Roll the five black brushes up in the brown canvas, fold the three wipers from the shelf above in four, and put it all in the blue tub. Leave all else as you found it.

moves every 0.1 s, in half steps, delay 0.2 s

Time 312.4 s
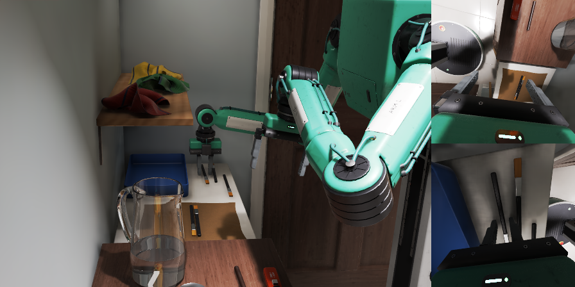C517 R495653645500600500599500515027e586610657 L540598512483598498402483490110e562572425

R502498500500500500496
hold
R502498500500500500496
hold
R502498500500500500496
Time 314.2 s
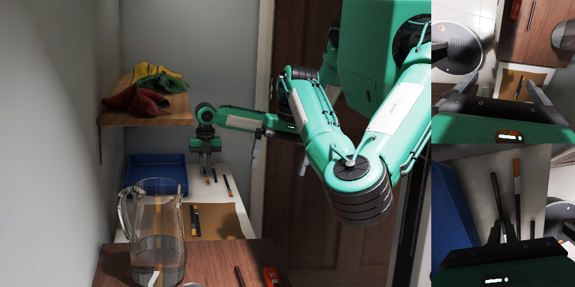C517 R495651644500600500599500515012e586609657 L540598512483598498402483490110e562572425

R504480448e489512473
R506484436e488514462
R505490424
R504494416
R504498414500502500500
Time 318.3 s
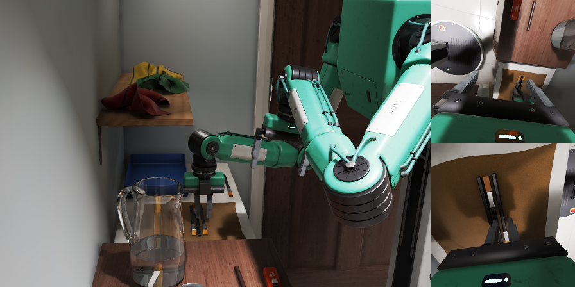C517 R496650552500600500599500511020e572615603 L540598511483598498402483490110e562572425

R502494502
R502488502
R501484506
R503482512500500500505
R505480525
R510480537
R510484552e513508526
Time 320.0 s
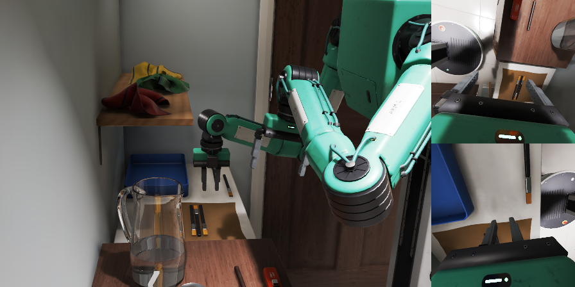C517 R501644592500600500599500510028e582617628 L540598512483598498402483490110e562572425

R506500585
R506500585e517492544
R508500584500502500500
R508498584
R506498583
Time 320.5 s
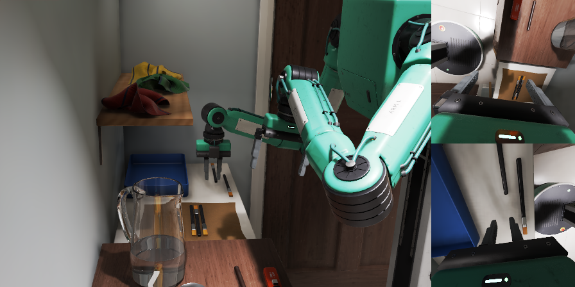C517 R502645615500600500600500509028e587615642 L540598512483599498402483490110e562572425

R507502579
R505504575e512488532
R504506567500502500500
R501508559
R501510546
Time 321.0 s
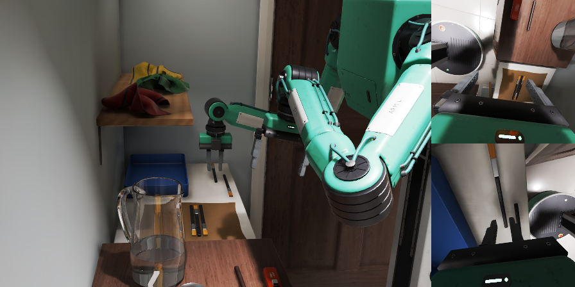C517 R504645638500600500600500509028e593612654 L540598512483598498402483490110e562572425

R502510534
R501508522502500500500
R501506512
R502502504
hold
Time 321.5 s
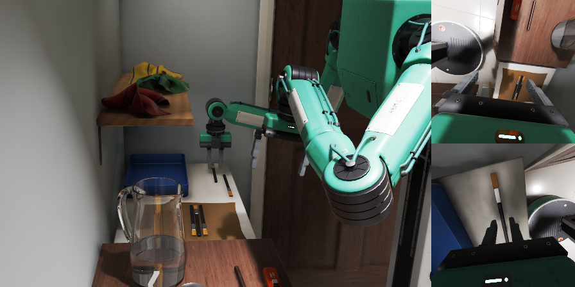C517 R504648650500600500600500508028e594610659 L540598512483598498402483490110e562572425

R502498500
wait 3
R500498498
hold
hold
R502498498
hold
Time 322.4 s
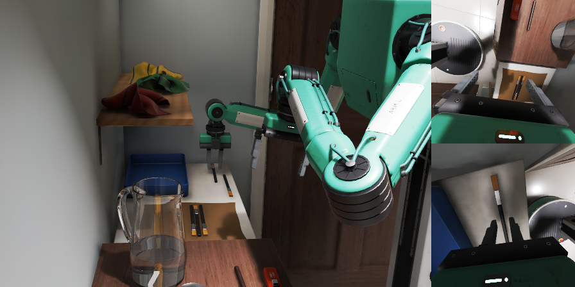C517 R504649650500600500600500508028e594610660 L540598512483598498402483490110e562572425

hold
R502502500
R500506500
R500512500
R500514500
R502514500
R502508500
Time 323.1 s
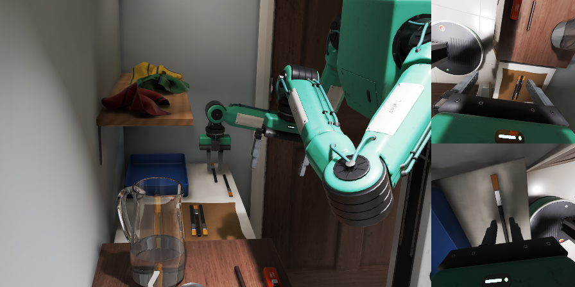C517 R503651650500600500600500508028e595610659 L540598512483598498402483490110e562572425

hold
R502500500
hold
hold
R500498498500500502496
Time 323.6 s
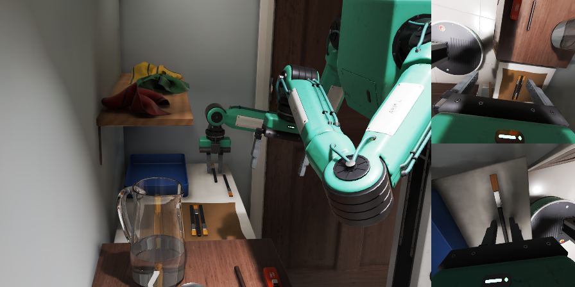C517 R503653650500600500600500508028e595610659 L540598512483598498402483490110e562572425

hold
R502498500500500500496
hold
R502498500500500500496
hold
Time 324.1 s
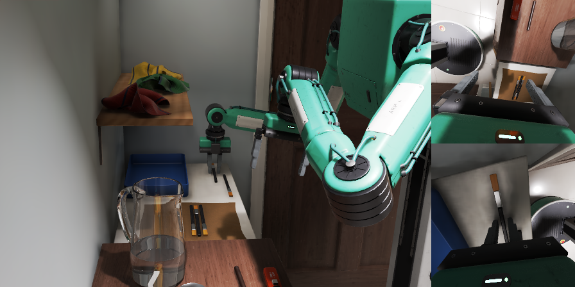C517 R503653650500600500600500508021e595610659 L540598512483598498402483490110e562572425

R502496498500500500496
hold
R500498500500500500496
hold
hold
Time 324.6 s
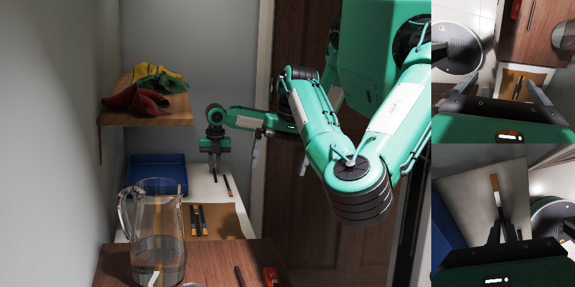C517 R503653650500600500600500508012e595610659 L540598512483598498402483490110e562572425

R502498500500500500497
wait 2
R502494498
R502486498
R503480494
R504476486e495504491
R503474472e492506485
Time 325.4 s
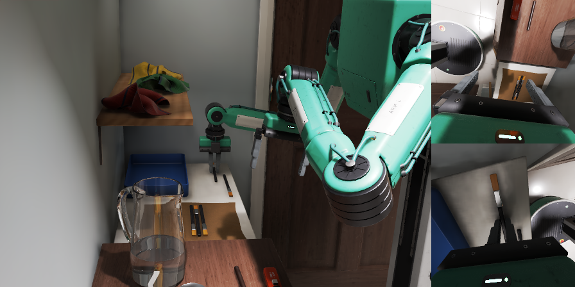C517 R503652650500600500600500508012e595610660 L540598512483598498402483490110e562572425

R501472458e488508482
R499478443e483510476
R496484429500498500500e480512467
R493490421e477512459
R492494414e475514453
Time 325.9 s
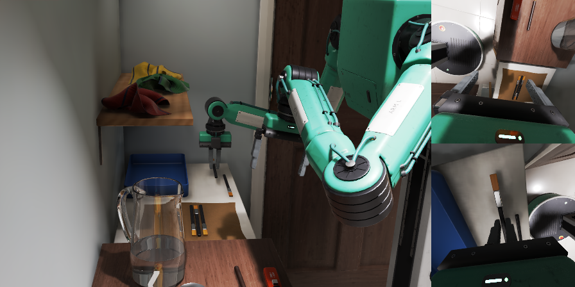C517 R503646641500600500600500508012e593611656 L541598512483599498402483490110e562572425

R490498410
R488498410
R488498410
R488498412498498500500
R488498412e473506442
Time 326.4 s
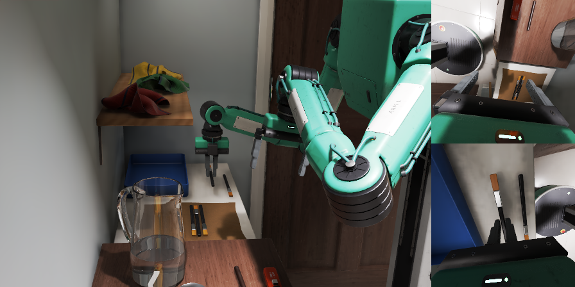C517 R500644618500600500600500508012e586615643 L540598512483599498402483490110e562572425

R490500410e473506438
R488500412e473502442
R488498412e471500442
R488498412500498500500e471498442
R488498412e471496440
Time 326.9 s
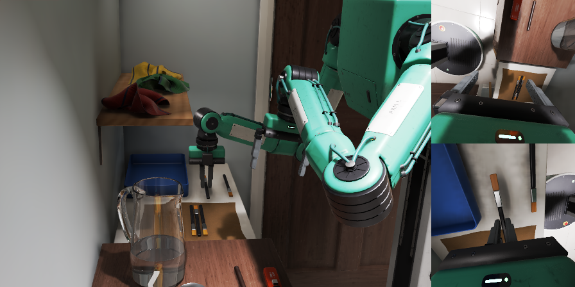C517 R497644593500600500600500509012e578616628 L540598512483598498402483490110e562572425

R488498414
R488498414
R489502420
R492504431
R495506443500498502500
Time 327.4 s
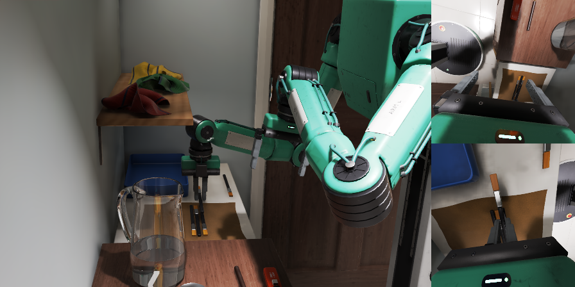C517 R493644569500600500599500510012e571615612 L540598511483598498402483490110e562572425

R495508455
R498510470
R500510482
R501510492
R500508496
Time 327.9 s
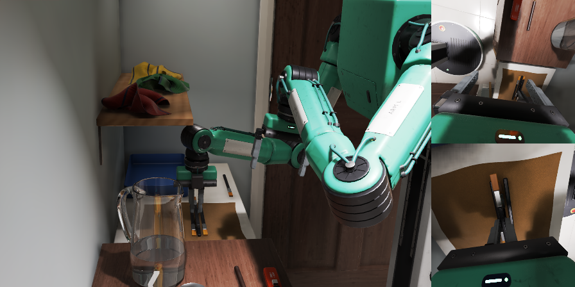C517 R491647554500600500599500511012e567613603 L540598511483598498402483490110e562572425

R502506498
R502502500
R502500502
hold
hold
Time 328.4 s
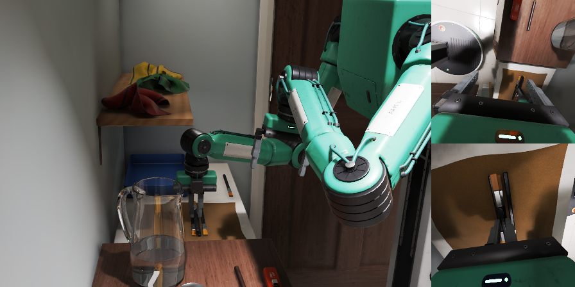C517 R491649552500600500599500511012e567613602 L540598511483598498402483490110e562572425

hold
hold
hold
R502498504
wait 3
R502498500500500500508
hold
hold
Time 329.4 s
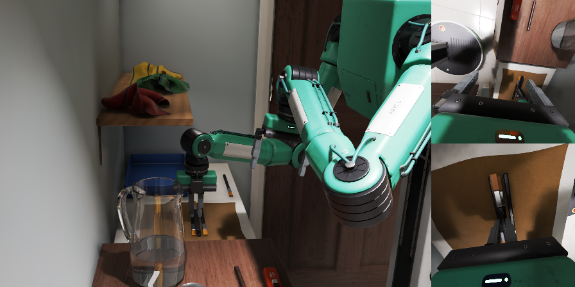C517 R491649552500600500599500511012e567613602 L540598511483598498402483490110e562572425

hold
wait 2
R502494502
R502488504500500500503
R501484508
R504482515
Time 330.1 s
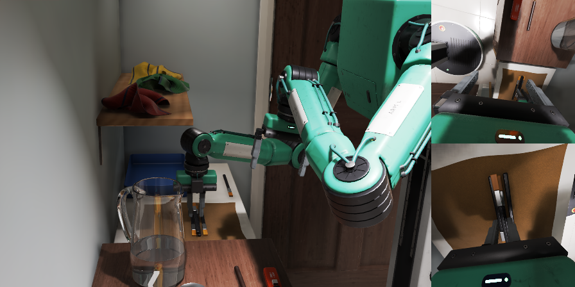C517 R491648552500600500599500511020e567613602 L540598511483598498402483490110e562572425

R507480527500500500503
R509482539500500500504
R514486554e515508528
R516490568e522510537
R523496579
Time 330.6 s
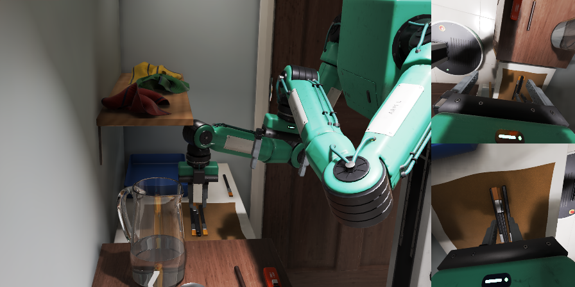C517 R492644559500600500599500511027e568613606 L540598511483599498402483490110e562572425

R527500582
R533500580
R537500581
R539502581500502500500
R539502581
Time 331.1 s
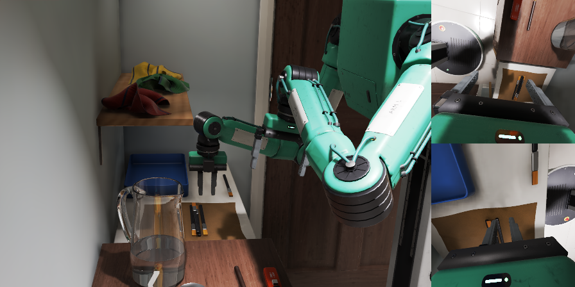C517 R499643581500600500599500511027e577617620 L540598512483599498402483490110e562572425

R539502579e545502548
R537502579e545500546
R535502575
R534504572
R526510566
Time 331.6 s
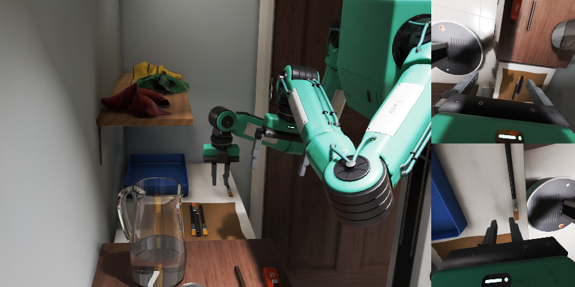C517 R509644603499600500599501510027e590618635 L541598512483599498402483490110e562572425

R519512559
R511514546
R506514535
R503510525
R502508514e502500498
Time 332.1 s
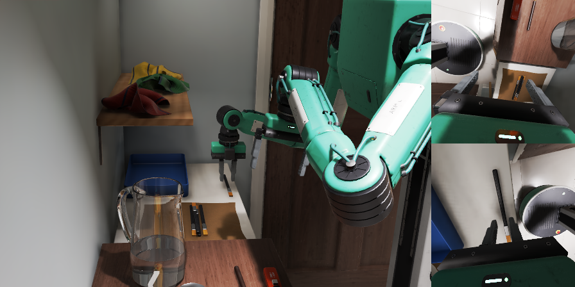C517 R514648618500600500599500510027e600616647 L541598512483598498402483490110e562572425

R501504506
hold
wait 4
R500498498
hold
hold
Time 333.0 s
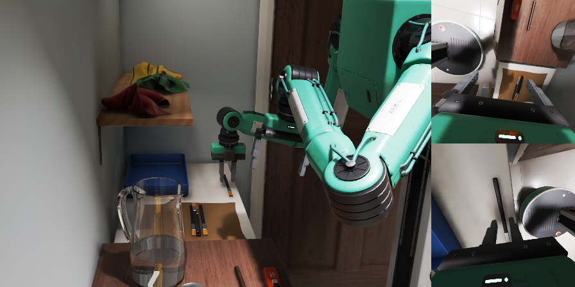C517 R515649621500600500599500510027e601615648 L540598512483598498402483490110e562572425

R502500500
hold
R502502500
R504506500
R504512500
R504514500500500498500
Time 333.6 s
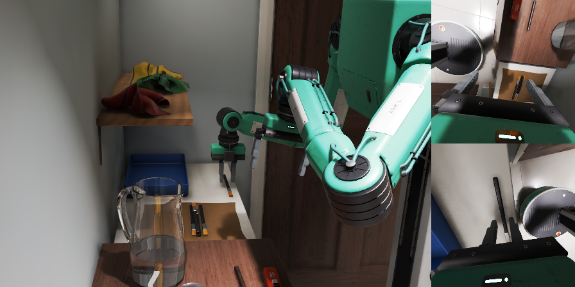C517 R514650621500600500599500510027e601616648 L540598512483598498402483490110e562572425

R502512498
R502508498
R502504500
hold
hold
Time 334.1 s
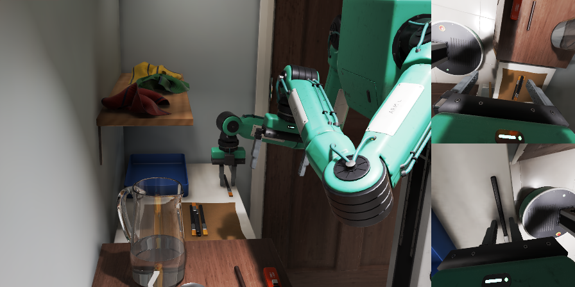C517 R515653621501600500599499510027e602616647 L540598512483599498402483490110e562572425

R502498500500500500496
hold
R502498500500500500496
hold
R500498500500500502496
hold
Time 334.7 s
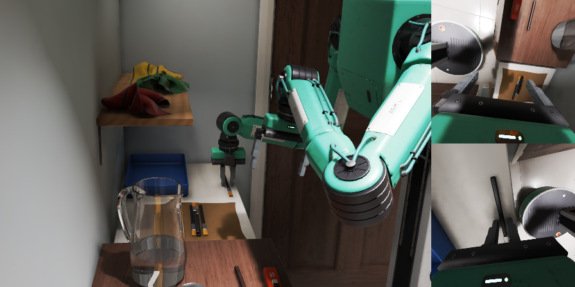C517 R515653621501600500599499510020e602616647 L540598512483598498402483490110e562572425

R502498500500500500496
hold
R502498498500500500497
hold
R502500500500500500497
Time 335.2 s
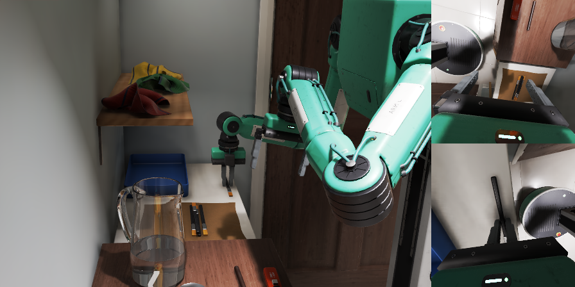C517 R515653621500600500599500510012e602616648 L540598512483598498402483490110e562572425

R502500500500500500497
R502498500500500500497
hold
R500498500500500500497
hold
R502492500
R502484500
R502476496
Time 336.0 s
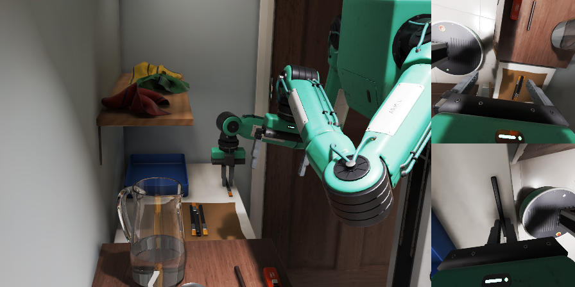C517 R515653621501600500599499510012e602616647 L540598512483598498402483490110e562572425

R503472490
R501468478
R498468466
R496474451
R491480441e471510458
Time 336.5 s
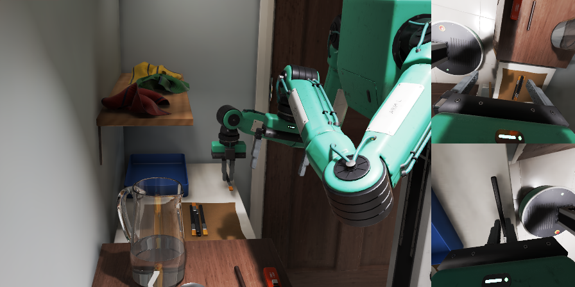C517 R515646617500600500599500510012e600616647 L541598512483598498402483490110e562572425

R484488430e466510450
R477494425e460508447
R475496423
R473498422
R471498422
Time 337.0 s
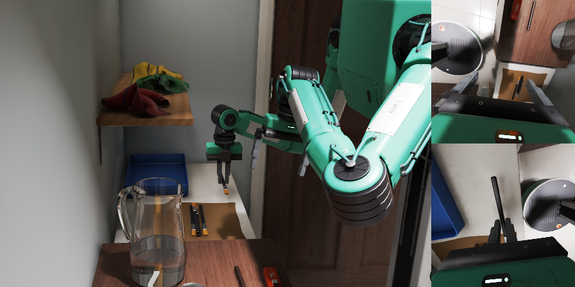C517 R510643599501600500599499510012e591618636 L540598512483598498402483490110e562572425

R471498422
R471498422
R473498424498498502500e465494441
R473498424
R474500426
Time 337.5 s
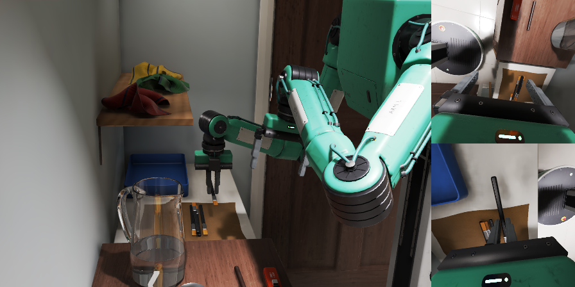C517 R502642577501600500599499510012e580617621 L540598512483598498402483490110e562572425

R478502433
R481502441
R485504454
R492506463
R497508475
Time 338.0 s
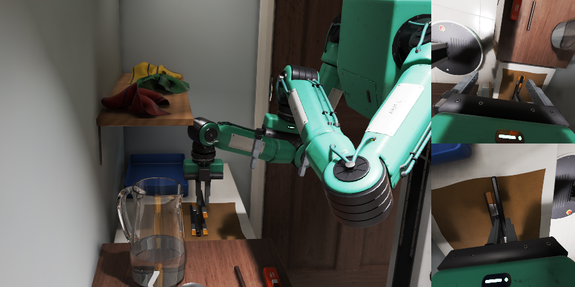C517 R495643559500600500599500511012e571615608 L540598511483598498402483490110e562572425

R500508486
R501506494
R500506498
R502506500
hold
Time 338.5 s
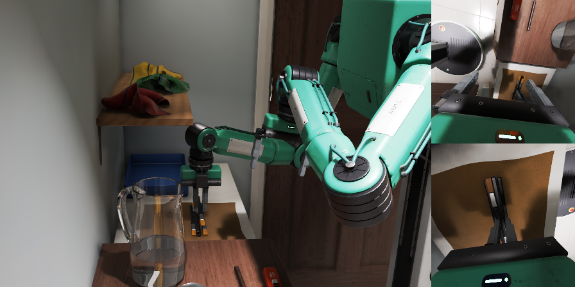C517 R494645553500600500599500511012e569614603 L541598511483598498402483490110e562572425

R502500502
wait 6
R502498502
hold
hold
R502498502500500500508
hold
hold
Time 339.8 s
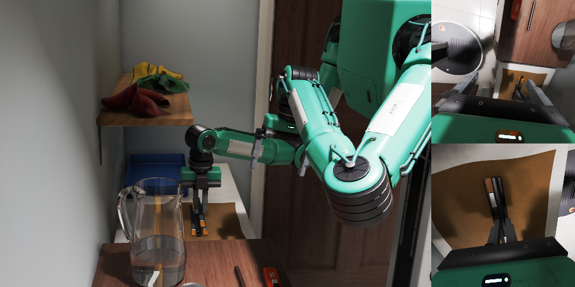C517 R494646553500600499599500511012e569614604 L540598511483598498402483490110e562572425

hold
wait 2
R504496500 L502504504500500500487e498494498
R504492502 L499512506500500500473e495490495
R507490505 L495522509e490484497
R509490507500500500503 L490530515500500498486e486484500
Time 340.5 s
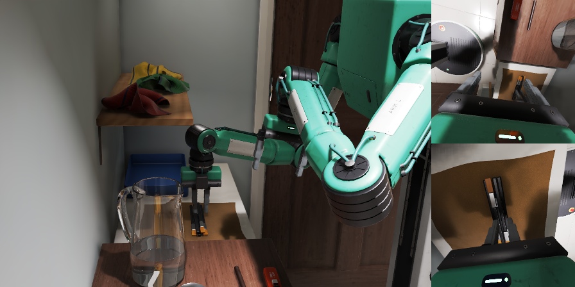C517 R494646553500600500599500511020e570614604 L540599512483598498402483490087e562572425

R513490512 L485540522e489498511
R518490518 L481550528500500496486
R521492525 L474554535501500494500
R525494529500500500503 L469558539501500492487
R526496533 L465562542501500492500
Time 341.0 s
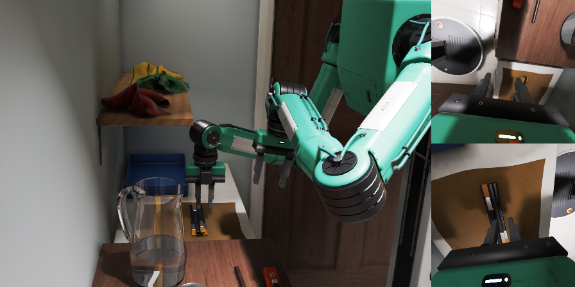C517 R497643556500600500599500511023e572615605 L536610517486599498402486490055e559571427

R528498536 L465564544501500490486
R530500536e528510519 L464564546503500490500
R530500536 L463562544503500492500
R527502531 L467558540501500494500
R525504525502500500503 L472554535501500494500
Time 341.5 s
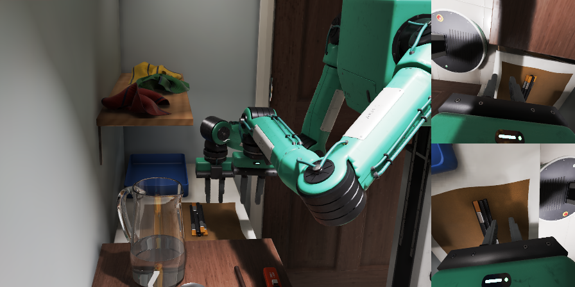C517 R505643566500600500599500511026e579617612 L526628529495600500401495489028e555579439

R522508519 L476550529500500496500
R523512513 L481544524500500498500
R519516508 L486538518
R518518504 L488534515502500500500
R516516502 L492528513
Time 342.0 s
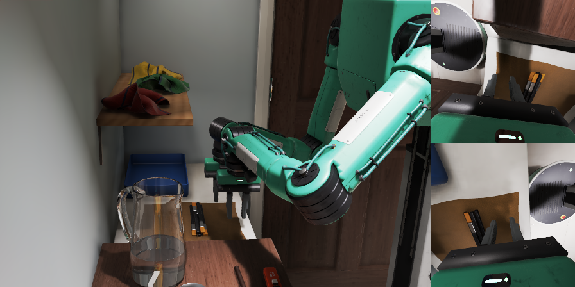C517 R511646571500600500599500511029e586619617 L519642537500600499401500489028e553584450

R512514501 L495522509
R510510501 L497516508
R508506501 L497512506
R504502500
L500500500
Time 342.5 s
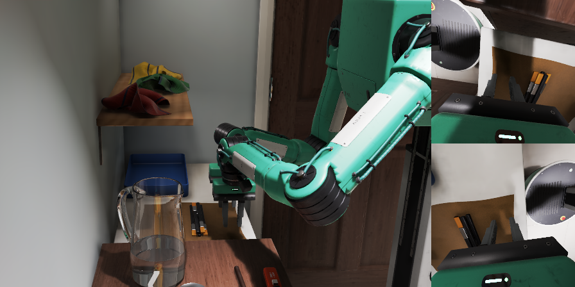C517 R514650572500600500599500511029e590620619 L517649540500600500401500489028e553587454

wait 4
R502500500 L502500500
R502504500 L502504498
R504506500 L504508498
R504506500 L504508498
R502506500 L504506498
